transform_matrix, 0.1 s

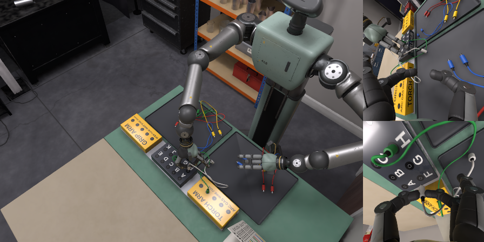R 700 5 97, 12 25 -96, -87 48 2, 7, tips 0 -16 129, 23 76 146, 0 9 131, -23 86 141. L 495 178 124, 38 -79 -49, -69 11 -71, 23, tips 0 21 129, 23 -102 129, 0 -20 131, -23 -102 129. Base. Camera 1116 421 1271, -39 -44 -81, -73 68 -1
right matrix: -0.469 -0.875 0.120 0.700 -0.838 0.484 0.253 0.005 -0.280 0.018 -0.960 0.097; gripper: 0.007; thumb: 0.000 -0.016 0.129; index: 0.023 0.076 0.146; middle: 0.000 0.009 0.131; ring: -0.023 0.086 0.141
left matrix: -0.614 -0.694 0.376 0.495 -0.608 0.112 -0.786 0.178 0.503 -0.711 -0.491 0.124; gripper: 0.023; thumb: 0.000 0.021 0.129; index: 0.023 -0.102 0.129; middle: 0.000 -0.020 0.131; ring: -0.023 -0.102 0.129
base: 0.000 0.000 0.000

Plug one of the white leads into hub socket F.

right matrix: -0.482 -0.867 0.128 0.701 -0.831 0.498 0.248 0.004 -0.279 0.013 -0.960 0.092; gripper: 0.000; thumb: 0.000 -0.006 0.123; index: 0.023 0.077 0.146; middle: 0.000 -0.007 0.121; ring: -0.023 0.082 0.144
left matrix: -0.614 -0.694 0.376 0.495 -0.608 0.113 -0.786 0.177 0.503 -0.711 -0.491 0.124; thumb: 0.000 0.022 0.129; index: 0.023 -0.102 0.130; ring: -0.023 -0.102 0.130
